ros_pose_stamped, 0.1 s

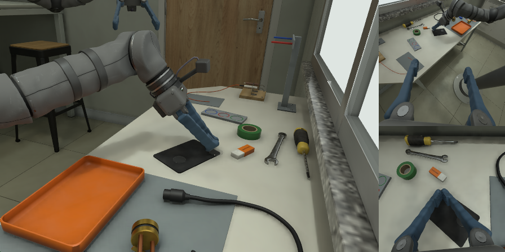R 720 -194 26, 64 -9 -77, -14 -99 0, 0. L 534 263 233, 16 -78 -61, -98 -18 -2, 124. Camera 591 -743 318, 13 90 -41, 99 -11 5
right_pose: {position: {x: 0.7196, y: -0.1940, z: 0.0257}, orientation: {x: 0.938, y: -0.066, z: 0.340, w: 0.024}}
right_gripper: {position: 0.0000}
left_pose: {position: {x: 0.5338, y: 0.2631, z: 0.2329}, orientation: {x: 0.687, y: -0.576, z: 0.347, w: 0.276}}
left_gripper: {position: 0.1240}

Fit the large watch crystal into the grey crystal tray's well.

right_pose: {position: {x: 0.7264, y: -0.1959, z: 0.0251}, orientation: {x: 0.948, y: -0.067, z: 0.311, w: 0.020}}
right_gripper: {position: 0.0390}
